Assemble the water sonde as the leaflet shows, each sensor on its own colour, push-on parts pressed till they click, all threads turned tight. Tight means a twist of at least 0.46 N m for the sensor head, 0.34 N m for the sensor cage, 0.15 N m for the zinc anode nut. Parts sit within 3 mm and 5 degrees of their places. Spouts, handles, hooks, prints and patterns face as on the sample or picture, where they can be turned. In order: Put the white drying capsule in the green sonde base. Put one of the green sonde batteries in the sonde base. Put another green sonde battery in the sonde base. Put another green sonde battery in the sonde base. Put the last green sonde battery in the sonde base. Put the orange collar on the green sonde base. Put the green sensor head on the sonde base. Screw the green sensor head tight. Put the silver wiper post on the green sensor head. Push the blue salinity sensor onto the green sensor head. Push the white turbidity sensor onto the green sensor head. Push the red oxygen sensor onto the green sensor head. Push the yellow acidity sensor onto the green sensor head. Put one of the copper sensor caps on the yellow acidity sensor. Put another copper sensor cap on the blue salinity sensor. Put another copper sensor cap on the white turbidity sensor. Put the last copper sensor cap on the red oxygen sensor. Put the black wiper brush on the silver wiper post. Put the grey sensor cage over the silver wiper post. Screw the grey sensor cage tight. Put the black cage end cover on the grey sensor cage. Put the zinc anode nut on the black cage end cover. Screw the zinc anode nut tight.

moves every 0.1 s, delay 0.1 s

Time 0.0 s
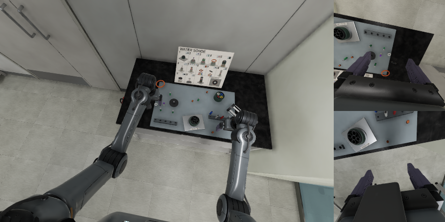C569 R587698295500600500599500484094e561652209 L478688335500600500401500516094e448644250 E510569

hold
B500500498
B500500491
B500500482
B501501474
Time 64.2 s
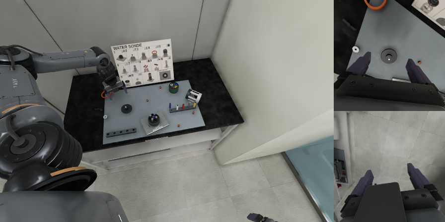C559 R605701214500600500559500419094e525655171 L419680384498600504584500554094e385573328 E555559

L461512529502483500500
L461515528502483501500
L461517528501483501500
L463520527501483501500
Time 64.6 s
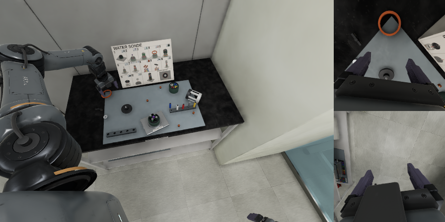C559 R605701214500600500559500419094e525655171 L401686397496600505567499574094e390574332 E555559

L464523526501483501500
L471526521501485501500
L479527515501488501500
L488524508501491501500
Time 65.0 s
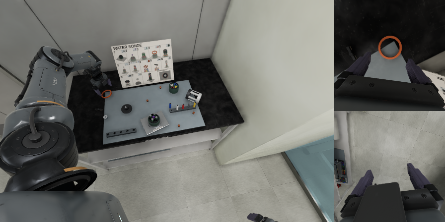C559 R605701214500600500559500419094e525655171 L386698408493600504546499589094e407586341 E555559

L494519503501493501500
L498511501
L499504500
hold
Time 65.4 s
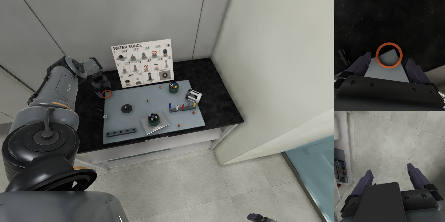C559 R605701214500600500559500419094e525655171 L384703409492600505540499592094e410592341 E555559

hold
L500509500499499500500
L500517501
L501518500
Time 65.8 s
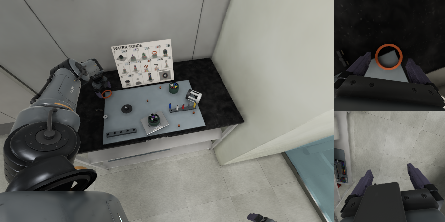C559 R605701214500600500559500419094e525655171 L384705409492600504540500592094e411594341 E555559

L500512499500500501460
L499506500500500501460
L500502501500500500460
L500501500
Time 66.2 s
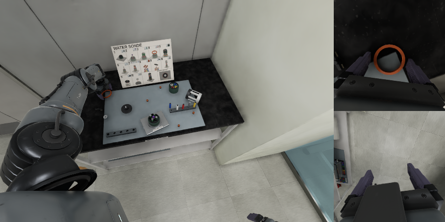C559 R605701214500600500559500419094e525655171 L384710409492600503539500592090e415603339 E555559

L500501500500500500460
L500501500500500500490
L500501500500500500490
L500501500500500500490
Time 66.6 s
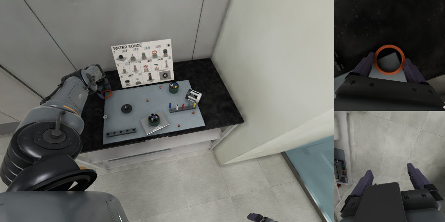C559 R605701214500600500559500419094e525655171 L384710409492600503539500592078e415604338 E555559

hold
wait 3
L501487500501502500500
L503472499501503500500
L509463494500507501500
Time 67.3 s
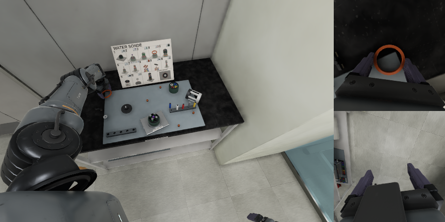C560 R605701214500600500559500419094e525655171 L384706409492600505541499591078e411593341 E555559

L519463485500512501500
L530467478500514501500
L537472474500515502500
L541476473500515502500
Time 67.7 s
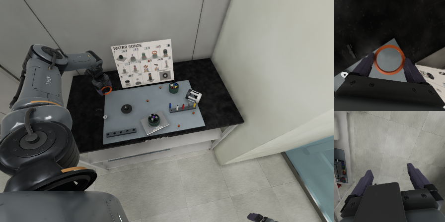C559 R605701214500600500559500419094e525655171 L392692403491599507554499584078e398578338 E555559

L543479473501515502500e478488486
L544482472501515502500e485490490
L545485472501515501500e490494493
L544488471501515501500e494497496
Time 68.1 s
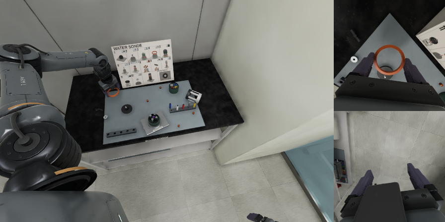C559 R605702214500600500559500419094e525655171 L411683391490599511572500569078e388573331 E555559

L544489471501515501500
L545491471501515501500
L545493471501515501500
L545494471502515501500
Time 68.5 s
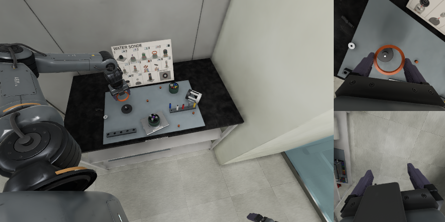C559 R605702214500600500559500419094e525655171 L431678379491598516586500550078e387572330 E555559

L546495471502515501500
L546497471501514500500
L546499471501514500500
L546502471502515501500
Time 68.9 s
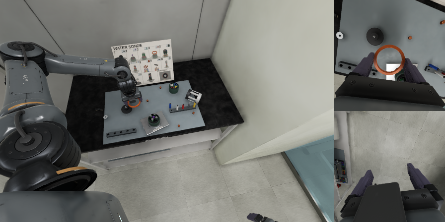C559 R605702214500600500559500419094e525655171 L451676366494598520596500529078e393573335 E555559

L546504471502515500500
L541508473502514500500
L535511477501512500500
L525514484501509500500
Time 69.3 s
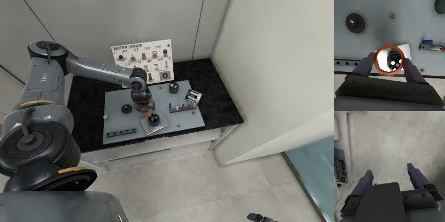C559 R605702214500600500559500419094e525655171 L471678353498597524600500507078e407577342 E555559

L515515492501507500500
L505511496
L501504499
hold
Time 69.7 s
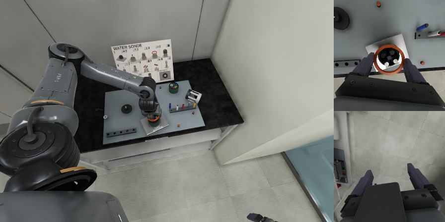C559 R605702214500600500559500419094e525655171 L479684349500597525600500497078e415581345 E555559

hold
L499509501
L499518501500500499500
L500518500
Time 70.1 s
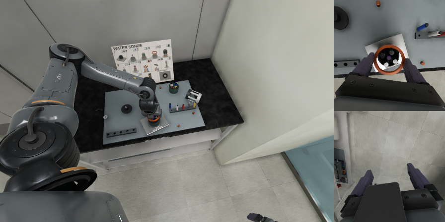C559 R605702214500600500559500419094e525655171 L479685349500597525600500497078e415582345 E555559

L500513500
L500511500
L500510500
L500510500
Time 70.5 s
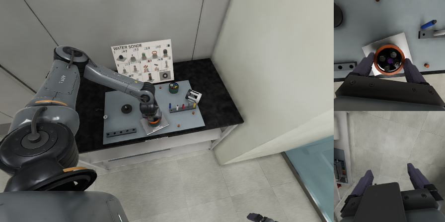C559 R605702214500600500559500419094e525655171 L479692349501597525600499497078e417585345 E555559

L500510500
L500506500
L500502500
hold
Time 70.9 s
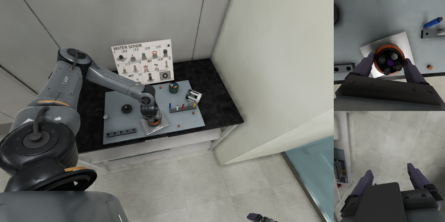C559 R605702214500600500559500419094e525655171 L479695349501597526600500497078e418586345 E555559

hold
L499501500500500500516
hold
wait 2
L500501500
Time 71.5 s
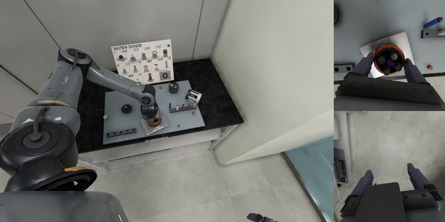C559 R605702214500600500559500419094e525655171 L479696349501597525600500497088e418586345 E555559

hold
L500494500
L500484499
L500477500
